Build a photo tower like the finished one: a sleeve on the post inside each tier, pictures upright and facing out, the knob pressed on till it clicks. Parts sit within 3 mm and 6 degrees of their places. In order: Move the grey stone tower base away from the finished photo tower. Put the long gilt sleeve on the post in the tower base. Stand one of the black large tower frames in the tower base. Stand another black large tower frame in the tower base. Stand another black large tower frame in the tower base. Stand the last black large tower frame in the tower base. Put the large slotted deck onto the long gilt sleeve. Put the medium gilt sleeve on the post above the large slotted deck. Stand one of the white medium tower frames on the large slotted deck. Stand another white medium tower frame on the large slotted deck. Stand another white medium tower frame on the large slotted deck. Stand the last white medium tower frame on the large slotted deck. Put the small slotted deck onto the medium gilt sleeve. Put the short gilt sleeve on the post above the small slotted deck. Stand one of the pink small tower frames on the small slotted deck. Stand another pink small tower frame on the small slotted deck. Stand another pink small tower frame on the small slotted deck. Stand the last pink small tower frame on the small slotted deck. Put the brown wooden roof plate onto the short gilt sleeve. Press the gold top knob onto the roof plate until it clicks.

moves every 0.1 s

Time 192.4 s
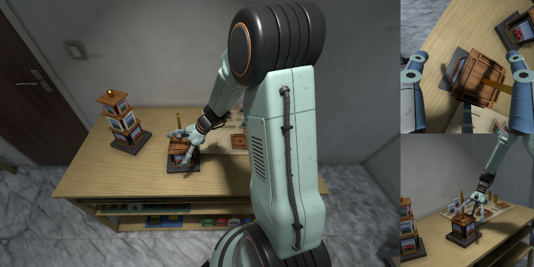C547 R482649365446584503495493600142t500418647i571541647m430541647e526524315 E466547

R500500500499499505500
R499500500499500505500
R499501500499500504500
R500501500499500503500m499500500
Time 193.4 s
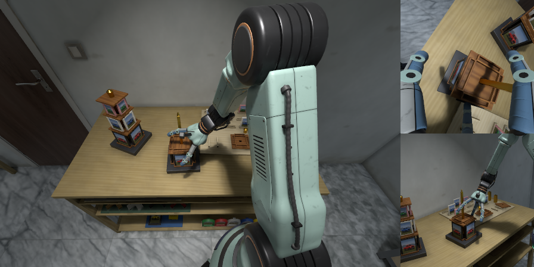C547 R482647365441581502495494600142t500418647i571541647m429541646e528524316 E466547

R500499500
R500498500
R502495500
R504492501m500500501
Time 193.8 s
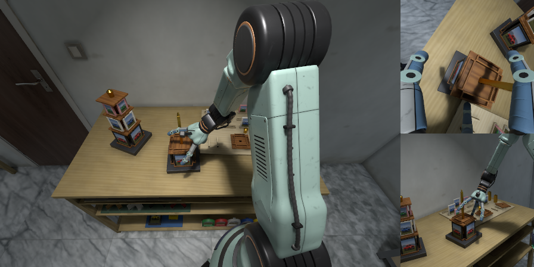C547 R483646365440580502495494600142t500418647i571541647m428541646e528524316 E466547

R503493500
Rm501500501
hold
hold
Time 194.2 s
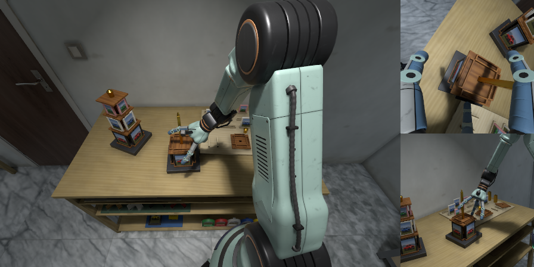C547 R483645365440580502495494600142t500418647i571541647m429541647e529523314 E466547

hold
hold
hold
hold
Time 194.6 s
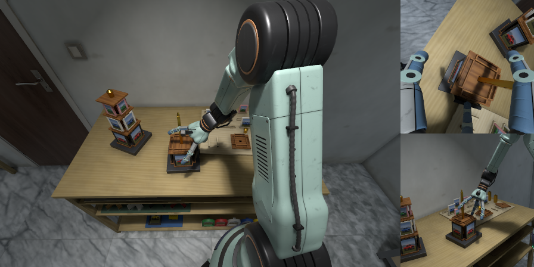C547 R483645365440580502495494600142t500418647i571541647m429541647e529523314 E466547

R501501500500500499500
R503502499500500497500
R506504497500500495500
R508505496501500494500
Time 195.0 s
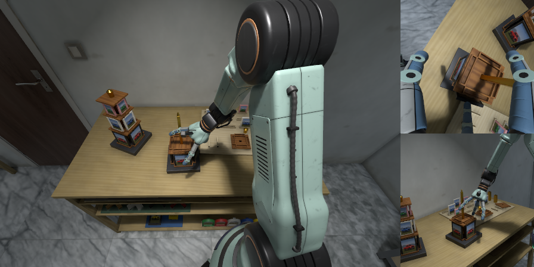C547 R485646364445583502495494600142t500418647i571541647m429541647e529522314 E466547

R507505496501500495500
R504506498500500496500
R503508499500500496500
R502509500500500496500
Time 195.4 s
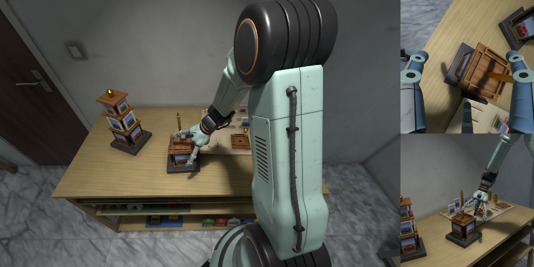C547 R487649363450586502494494600142t500418647i571541647m429541647e528522313 E466547

R501509499500500497500
R500507500
R499506500
R498506500
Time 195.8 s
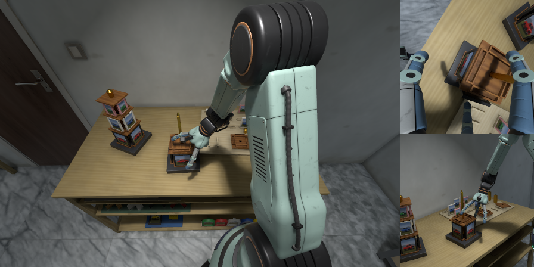C547 R487652363452587502494494600142t500418647i571541647m429541647e527524315 E466547

R497504499
R496502499
R495501499
R495500500
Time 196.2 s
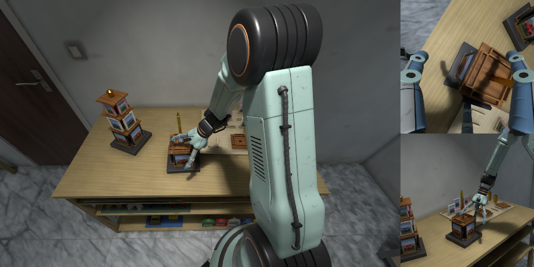C547 R485653363452587502494494600142t500418647i571541647m429541647e526524316 E466547

R496500500
R498500500
R498500500
R498500500
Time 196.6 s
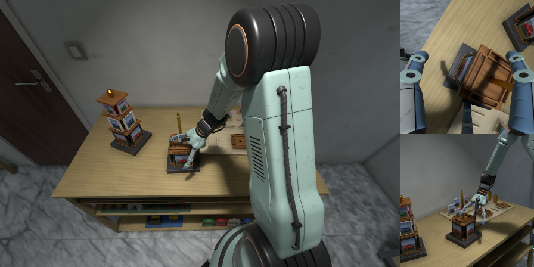C547 R484653363452587503494494600142t500418647i571541647m429541647e525524316 E466547

R498500500
R498500500
R498500499
R498500499
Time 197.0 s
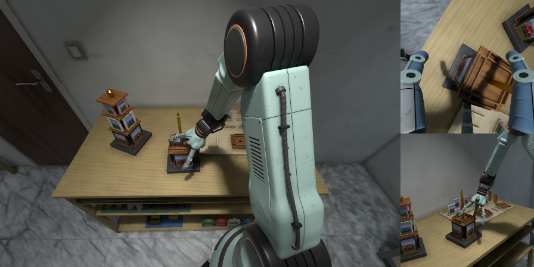C547 R483653363452587503494494600142t500418647i571541647m429541647e525524316 E466547

R498500500
R498500500
R498500500
hold
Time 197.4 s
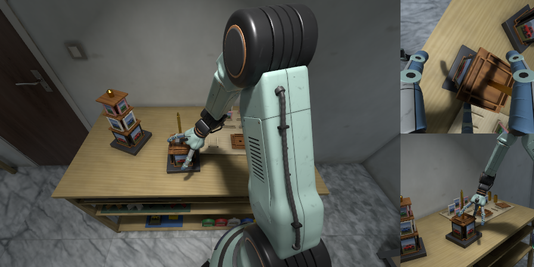C547 R483653363452587502494494600142t500418647i571541647m429541647e525525316 E466547

R499500500
hold
hold
hold
